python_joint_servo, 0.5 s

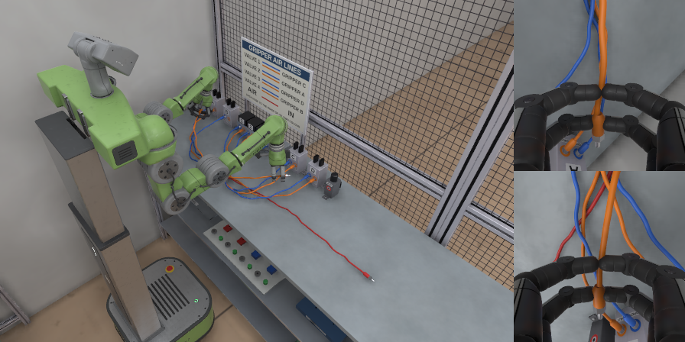R joints 3 5 80 25 114 144 67, 557 -262 87, -4 -15 -99, 65 75 -14, 0, tips 18 -7 128, 18 7 129, -18 10 128, -18 -12 129. L joints 6 17 68 24 47 -155 3, 561 319 105, -15 27 -95, -62 72 31, 0, tips 19 8 129, 18 -6 129, -18 -12 129, -18 11 128. Torso joints 712. Base. Camera -296 -1075 1217, 49 55 -68, 75 -66 1
right.servo_j([0.056, 0.082, 1.388, 0.439, 1.984, 2.513, 1.176])
right.gripper.move(0.000)
right.move_thumb(0.018, -0.007, 0.128)
right.move_index(0.018, 0.007, 0.129)
right.move_middle(-0.018, 0.010, 0.128)
right.move_ring(-0.018, -0.012, 0.129)
left.servo_j([0.102, 0.288, 1.195, 0.425, 0.826, -2.701, 0.058])
left.gripper.move(0.000)
left.move_thumb(0.019, 0.008, 0.129)
left.move_index(0.018, -0.006, 0.129)
left.move_middle(-0.018, -0.012, 0.129)
left.move_ring(-0.018, 0.011, 0.128)
torso.move(0.712)
base.move(0.000, 0.000, 0.000)

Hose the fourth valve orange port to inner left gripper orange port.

right.servo_j([0.003, 0.166, 1.257, 0.505, 2.391, 2.353, 1.182])
right.move_thumb(0.018, 0.011, 0.113)
right.move_index(0.018, -0.023, 0.103)
right.move_middle(-0.018, -0.017, 0.106)
right.move_ring(-0.018, 0.017, 0.105)
left.servo_j([-0.010, 0.488, 0.958, 0.389, 0.685, -2.575, -0.218])
left.move_thumb(0.018, -0.011, 0.114)
left.move_index(0.018, 0.022, 0.103)
left.move_middle(-0.018, 0.018, 0.106)
left.move_ring(-0.018, -0.017, 0.107)
torso.move(0.713)
